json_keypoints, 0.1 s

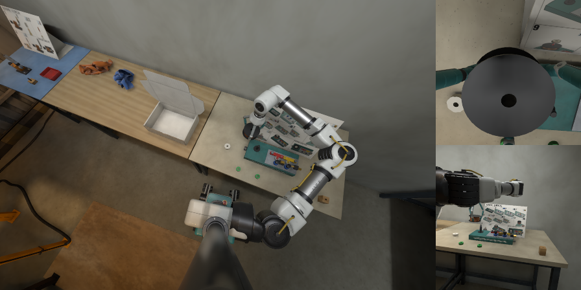R 537 -110 132, 1 0 -100, -58 -82 -1, 69, tips 0 -40 198, 34 21 199, -36 22 200. Base. Camera 98 5 954, 35 8 -93, 21 -98 0
{"arm": {"points": [536.6, -110.5, 251.9, 563.0, -74.0, 132.2, 511.9, -146.3, 131.6], "thumb": [0.0, -39.9, 198.1], "index": [34.0, 20.6, 199.4], "middle": [-36.3, 22.1, 199.6]}, "base": [0.0, 0.0, 0.000]}

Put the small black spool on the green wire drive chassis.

{"arm": {"points": [496.4, -148.0, 254.8, 510.0, -114.2, 134.6, 482.8, -183.1, 135.0], "thumb": [0.0, -11.6, 191.3], "index": [-8.1, -1.6, 184.3], "middle": [5.9, -1.6, 185.6]}, "base": [0.0, -0.1, 0.000]}
